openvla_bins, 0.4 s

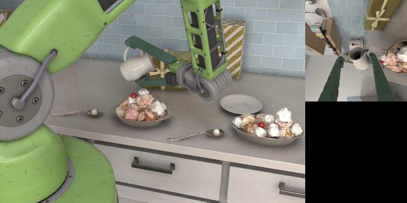R -50 -130 1126, -64 -25 73, 21 85 48, 115. Camera 644, -3 -88 -48

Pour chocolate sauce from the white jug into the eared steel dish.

126 128 128 129 134 118 189
